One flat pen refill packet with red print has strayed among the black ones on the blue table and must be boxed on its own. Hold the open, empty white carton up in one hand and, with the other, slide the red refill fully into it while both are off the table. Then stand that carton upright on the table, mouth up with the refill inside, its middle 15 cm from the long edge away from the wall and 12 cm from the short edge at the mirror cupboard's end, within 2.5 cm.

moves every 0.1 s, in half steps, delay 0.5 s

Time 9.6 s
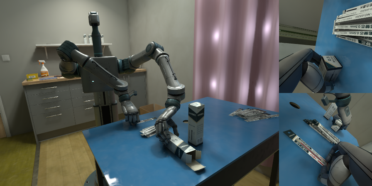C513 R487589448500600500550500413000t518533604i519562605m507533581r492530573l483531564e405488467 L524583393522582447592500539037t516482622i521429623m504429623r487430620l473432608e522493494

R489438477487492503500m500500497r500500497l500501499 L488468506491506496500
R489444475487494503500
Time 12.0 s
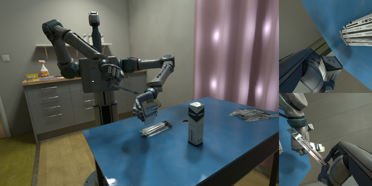C513 R469526420500571430582459460000t518533604i518562605m507532573r492529566l483531559e378455488 L502561406522518404595476517037t516482623i521429623m504430623r488430620l472432608e548516529

R473430465468484507500e444514493 L467490519470512481500
R474432463468482507500 L467488519472512481500
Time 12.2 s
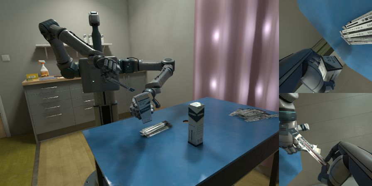C513 R466518416504562422585457470000t518533604i518562605m507532573r492529566l483531559e372455488 L499559408518506402594471516037t516482623i521429623m504430623r488430620l472432608e549522533

R476436464468482505500t498501499i501494497r499500498 L469488518472512481500
R483458465470482505500 L474492516475512484500
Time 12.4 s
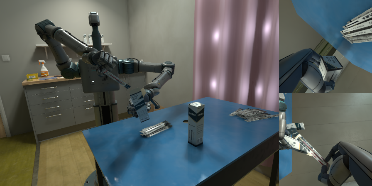C513 R463510412508553415588456481000t518533604i518562605m507532573r492529566l483531559e367455489 L495557410514495401593466515037t516482623i521429623m504430623r488430620l472432608e549526535

R493482468470484505500 L479494512482508488500
R500498471474486504500 L490496506492504492500
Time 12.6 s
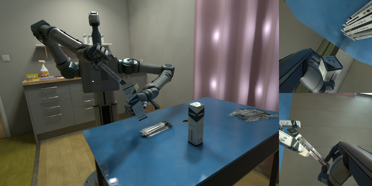C513 R460502409512542410590457492000t518533604i518562605m507532573r492529566l483531559e361457488 L492556412509483402591461515037t516482623i521429623m504430623r488430620l472432608e548530537

R501504480481490504500 L498500501497502497500
R500504490
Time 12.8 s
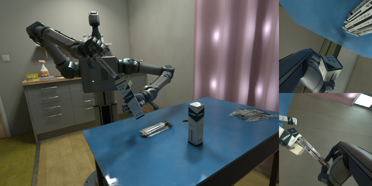C513 R458494405517531407591459503000t518533604i518562605m507532573r492529566l483531559e355459487 L489554414503473404589457515037t516482623i521429623m504430623r488430620l472432608e548531537

R502500499496498499500
hold
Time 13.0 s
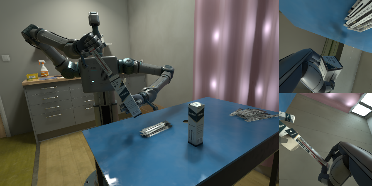C513 R457491400523519405592463515000t517532605i518561605m507532573r492529566l483531558e351464483 L486553416498465406587453515037t516482623i521429623m504430623r488430620l472432608e548531537

hold
R502496499500500498500
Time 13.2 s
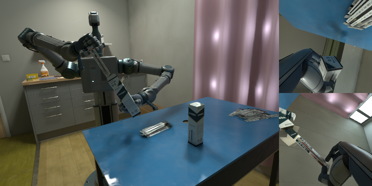C513 R457492398525515404592465519000t517532605i518561605m507532573r492529566l483531558e349469479 L486553416497465406587453515037t516482623i521429623m504430623r488430620l472432608e548531537

R505492497499500494500
R509492496498500491500
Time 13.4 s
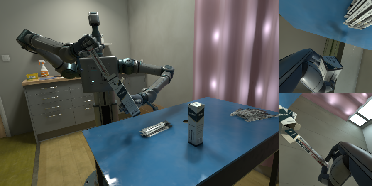C513 R457492398526513404592465520000t517532605i518561605m507532573r492529566l483531558e348470478 L486553416497465407587453515037t516482623i521429623m504430623r488430620l472432608e548531537

R513494497497500493500
R513498497499500496500
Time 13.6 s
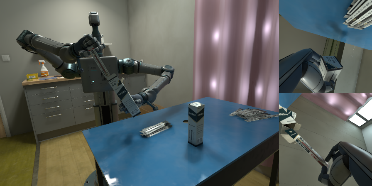C513 R458492398526513404591465520000t517532605i518561605m507532573r492529566l483531558e348470478 L486553416497465407587453515037t516482623i521429623m504430623r488430620l472432608e548531537

R511500498499500496500
R508508500
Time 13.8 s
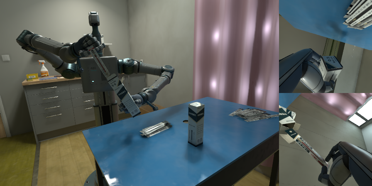C513 R458491398527512404591463521000t517532605i518561605m507532573r492529566l483531558e349470477 L486553416497465407587453515037t516482623i521429623m504430623r488430620l472432608e548531537

R506516501
R505520503
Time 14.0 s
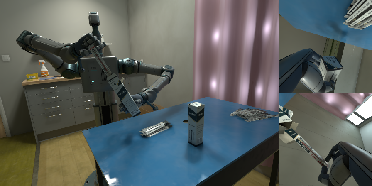C513 R459490398527511404590461521000t517532605i518561605m507532573r492529566l483531558e350471476 L486553416497465407587453515037t516482623i521429623m504430623r488430620l472432608e548531537

R505524503
R511532507e509512488
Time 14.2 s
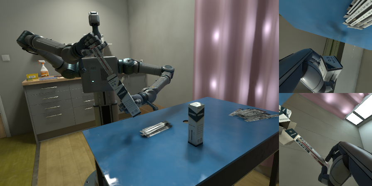C513 R461490397527510404589459521000t517532605i518561605m507532573r492529566l483531558e350471476 L486553416497465407587453515037t516482623i521429623m504430623r488430620l472432608e548531537

R518542510e516514483
R527552517e525512481
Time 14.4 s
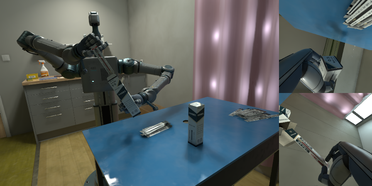C513 R461492397527510404589459521000t517532605i518561605m507532573r492529566l483531558e351472475 L486553416497465407587453515037t516482623i521429623m504430623r488430620l472432608e548531537

R532562522e532514479
R532564522e534516477 L500500500
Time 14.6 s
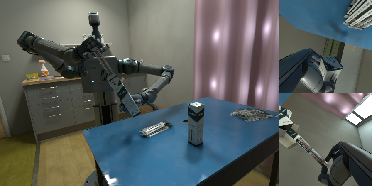C513 R462495398527510404589459521000t517532605i518561605m507532573r492529566l483531558e352472474 L486553416497465407587453515037t516482623i521429623m504430623r488430620l472432608e548531537

R530562521e536518478
R526558520e534518479
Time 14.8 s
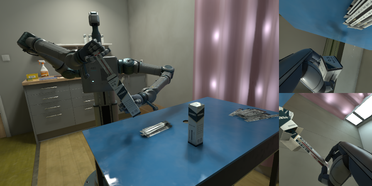C513 R464498399527510404589459521000t517532605i518561605m507532573r492529566l483531558e353474472 L486553416497465406587453515037t516482623i521429623m504430623r488430620l472432608e548531537

R523554518e531518482
R514530509e519512490
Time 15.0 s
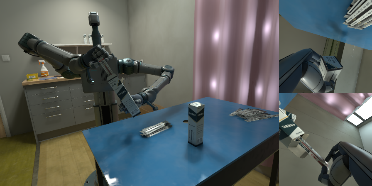C513 R467505401527510404589459521000t517532605i518561605m507532573r492529566l483531558e357475470 L486553416497465406587453515037t516482623i521429623m504430623r488430620l472432608e548531537

R505510503
hold
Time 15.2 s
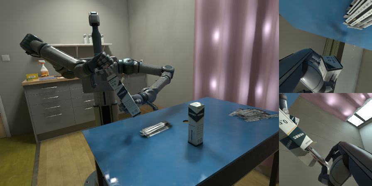C513 R471513404527510404589459521000t517532605i518561605m507532573r492529566l483531558e361477467 L486553416497465407587453515037t516482623i521429623m504430623r488430620l472432608e548531537

hold
Rt500502499i501495497
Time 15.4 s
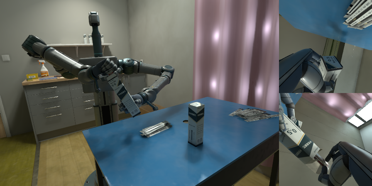C513 R473518405527510404589459521000t517532605i518561605m507532573r492529566l483531558e364479465 L486553416497465407587453515037t516482623i521429623m504430623r488430620l472432608e548531537

Rt500499502i500500503m500501504r500500499
Rt501490510i499514513m499509524r499500514l501499506
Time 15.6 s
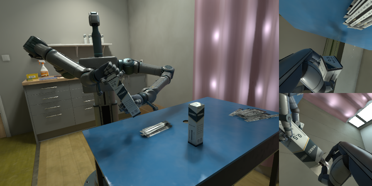C513 R474519406527510404589459521000t517532605i518561605m507532573r492529566l483531558e365480465 L486553416497465406587453515037t516482623i521429623m504430623r488430620l472432608e548531537

Rt496473516i500531516m497533544r497516542l499506527
Rt499466514i502538510m497557544r495551553l493533544
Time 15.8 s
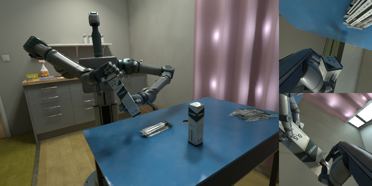C513 R474519406527510404589459521000t517532605i518561605m507532573r492529566l483531558e365480465 L486553416497465407587453515037t516482623i521429623m504430623r488430620l472432608e548531537

Rt498471506i504525502m499560524r496574535l488559535
Rt502484501m500540506r498553512l491559513
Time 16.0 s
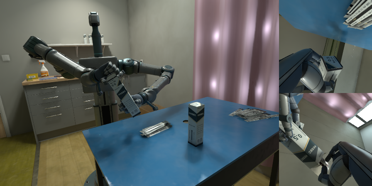C513 R474519406527510404589459521001t517532606i518561607m507533576r492529567l483531559e365480465 L486553416497465407587453515037t516482623i521429623m504430623r488430620l472432608e548531537

Rt502492500i501505499m500519499r501528498l496539495
Rt499496500m500507499r501511497l500513495
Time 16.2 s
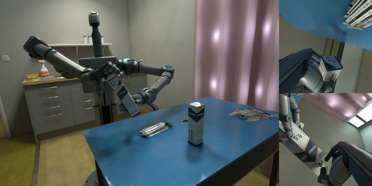C513 R474519406527510404589459521038t516514619i518584620m505552609r490536597l483533578e365480465 L486553416497465407587453515037t516482623i521429623m504430623r488430620l472432608e548531537

R501504504l500507496
R505522530504500499500r500503499
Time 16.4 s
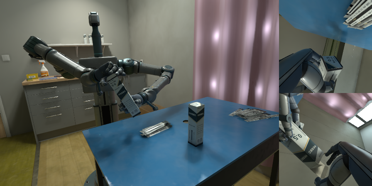C513 R474519406527510404589459521079t515498622i520599620m504586624r487575622l475561604e365480465 L486553416497465407587453515037t516482623i521429623m504430623r488430620l472432608e548531537

R511542552509502496500t500506500i500495502m500495500r500494500l500499501
R521554542509502496500t500512500i500489503m500488500r500487500l501493504
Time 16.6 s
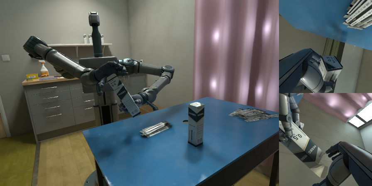C513 R474519406527510404589459521093t517492622i521602620m504602624r487599621l471595602e365480465 L486553416497465407587453515037t516482623i521429623m504430623r488430620l472432608e548531537

R529560517509502496500t500511500i500489503m500489500r500488500
R528556496509502496500t500511500i500490502m500489500r500489500l500492503e534538477
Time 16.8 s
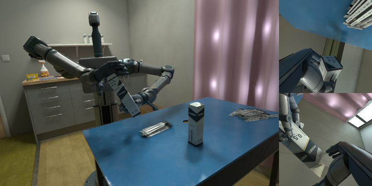C513 R474519406527510404589459521093t515490622i521603619m504605623r488605619l472598600e365480465 L486553416497465407587453515037t516482623i521429623m504430623r488430620l472432608e548531537

R524542487507500496500t500511500i500490501m500489500r500488500l500490504
R513522489t500510500i500492501m500489500
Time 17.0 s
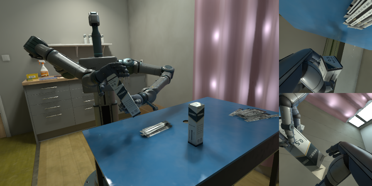C513 R475524412527513405588457519093t515491622i521602619m504604623r488604619l471600599e367480464 L486553416497465407587453515037t516482623i521429623m504430623r488430620l472432608e548531537

Rt500508500i500493501m500495500r500496500l500494502
Rt500499500i500498500m500500499r500498500
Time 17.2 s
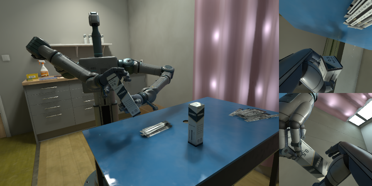C513 R478530414526515405588455517079t515500622i521594622m504595623r488594620l472595602e372483463 L486553416497465407587453515037t516482623i521429623m504430623r488430620l472432608e548531537

Rt500499500i500497500m500500499r500496500l500495501
Rt500500499i500502500m500495500r500495500
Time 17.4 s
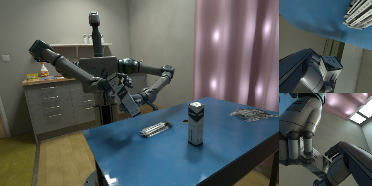C513 R481535412526518405587453516067t515506622i521588623m504588623r488587620l472589604e375487460 L486553416497465406587453515037t516482623i521429623m504430623r488430620l472432608e548531537

Rt500504499i500502499m500495500r500495500l500496501
Rt500505500i500501500m500496501r500495500l500499500
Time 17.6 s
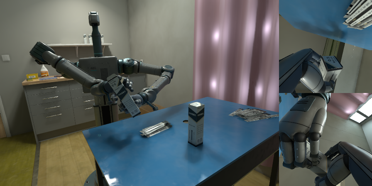C513 R481536412527518405587453516056t515512622i521583623m504583623r488583620l472585606e375488460 L486553416497465406587453515037t516482623i521429623m504430623r488430620l472432608e548531537

Rm500495500r500495500l500492501
Rt500503500i500497500m500495500r500495500l501495501
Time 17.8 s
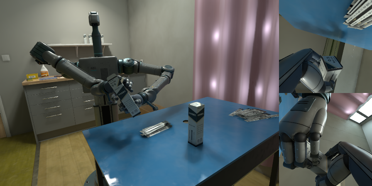C513 R481536412527518405587453516057t515511622i521582624m504584622r488581620l472582606e375488460 L486553416497465407587453515037t516482623i521429623m504430623r488430620l472432608e548531537

Rt500503500i500500499m500495500r500494500l501495500
Rt500503500m500495500r500494500l500494500
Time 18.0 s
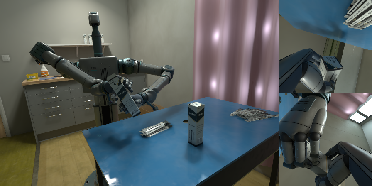C513 R481536412527518405587453516053t515514622i521583623m504579623r488577620l472579607e375488460 L486553416497465407587453515037t516482623i521429623m504430623r488430620l472432608e548531537

Rt500503500i500497500m500495500r500499500
Rt500499500i500494500m500495500l500493500 Lt499490498i500502500r499502500
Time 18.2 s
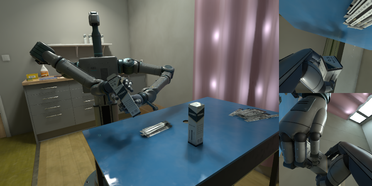C513 R481536412527518405587453516050t515515622i521583623m504577623r488575620l472577607e375488460 L486553416497465407587453515037t516482623i521429623m504430623r488430620l472432608e548531537

Ri500494500m500499500l500499500
Ri500495500
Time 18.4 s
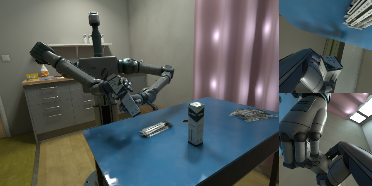C513 R481536412527518405587453516046t515517622i521582623m504573623r488571620l473573608e375488460 L486553416497465406587453515038t515482623i521429623m504430623r488430620l472432608e548531537

Ri500495500
Lt501491498r500503499
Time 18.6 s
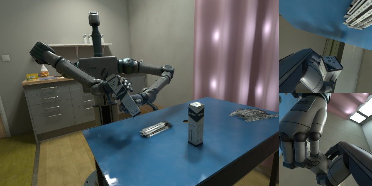C513 R481536412527518405587453516044t515517622i521581623m504571623r488571620l472569608e375488460 L486553416497465406587453515038t515482623i521430623m504430623r488430620l472432608e548531537

Ri500496500
Ri500496500
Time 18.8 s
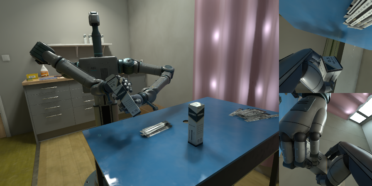C513 R481536412527518405587453516043t516515622i521577623m504570623r488571620l472568608e375488460 L486553416497465406587453515038t514482622i521429623m504429623r487429620l472432608e548531537

Ri500496500
Rt500504500i501500500m500499500r500499500l501499500
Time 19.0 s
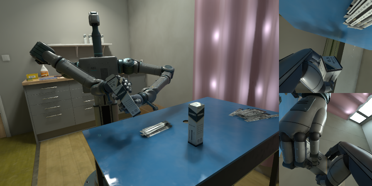C513 R481536412527518405587453516042t516515622i521573623m504571623r488571620l472569608e375488460 L486553416497465406587453515038t514482622i521429623m504429623r487429620l472432608e548531537

Rt500509499i500498500m500497499r500498499
Rt500511498i500497499 Lt502491498i499503499r500502500
Ri500495499m500496499l500499500
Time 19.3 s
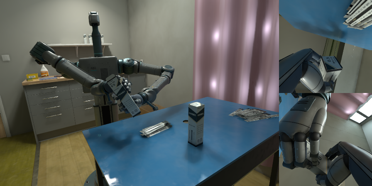C513 R481536412527518405587453516040t516515622i521571623m504571623r488571620l472569608e375488460 L486553416497465406587453515038t514482622i521429623m504429623r487429620l472432608e548531537

Ri500495499m500496499r500499500
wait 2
Lt501495499i500501500m500502499
Lt500500501i501500500m500499500r500499500
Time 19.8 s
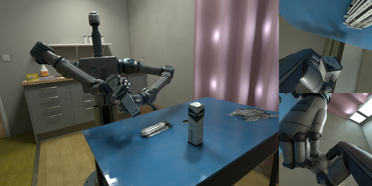C513 R481536412527518405587453516038t515518622i521571623m504570623r488570619l472569608e375488460 L486553416497465406587453515038t515482622i521429623m504429623r487429620l472432608e548531537

Lt500502500i500498500m500498500r500498500l500498500
Lt500504500i500496500m500496500r500495500l500495500
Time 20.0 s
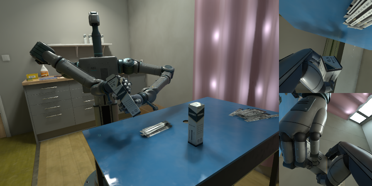C513 R481536412527518405587453516038t515518622i521570623m504570623r488570619l472569608e375488460 L486553416497465407587453515038t515482622i520429622m504429623r487429620l472432608e548531537

Lt500506499i500492500m500490500r500489500l500488499
Lt500503500l500487498
Lt501500500i500495500m500495500r500495499
